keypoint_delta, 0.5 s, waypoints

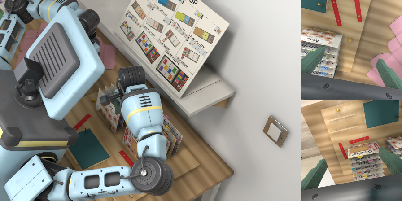R 33 1074 920, 0 100 0, -57 0 82, 110. L -137 1140 1274, 0 100 0, -57 0 82, 110. Base. Camera 1380, 7 72 69, 99 -10 0

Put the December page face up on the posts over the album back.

R519526505396497538497490446 L474542528510501381469482501 B500500500
